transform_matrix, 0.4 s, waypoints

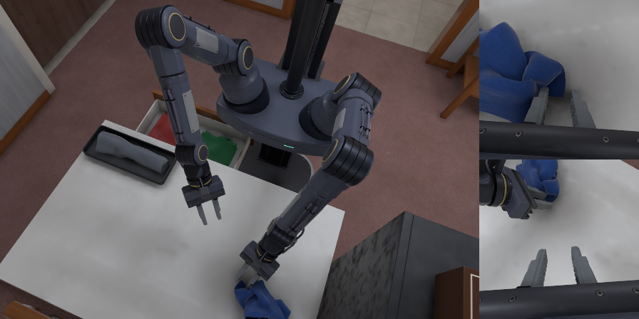R 519 -83 960, 42 41 -81, 70 -72 0, 34. L 626 71 820, 60 -24 -76, -37 -93 0, 30. Base. Camera 809 70 1940, -45 -13 -88, -36 93 5
right matrix: 0.580 0.698 0.421 0.519 0.565 -0.716 0.409 -0.083 0.587 0.001 -0.810 0.960; gripper: 0.034
left matrix: 0.710 -0.371 0.598 0.626 -0.281 -0.928 -0.243 0.071 0.645 0.004 -0.764 0.820; gripper: 0.030
base: 0.000 0.000 0.000

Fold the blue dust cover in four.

right matrix: 0.580 0.698 0.421 0.519 0.565 -0.716 0.410 -0.083 0.587 0.000 -0.809 0.960
left matrix: 0.710 -0.371 0.599 0.633 -0.281 -0.929 -0.243 0.068 0.646 0.004 -0.763 0.818
